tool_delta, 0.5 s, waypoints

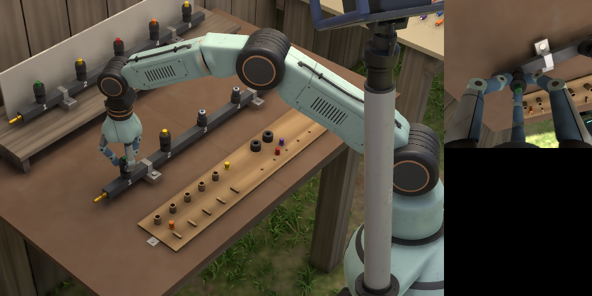R -219 1213 1352, 0 100 0, 100 0 -8, 23, tips 0 -19 146, 17 10 146, -17 10 146. Base. Camera 2109, 1 65 76, 100 -2 0

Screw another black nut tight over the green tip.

R500500500500500496488t500499500i501500500m499500500 B500500500
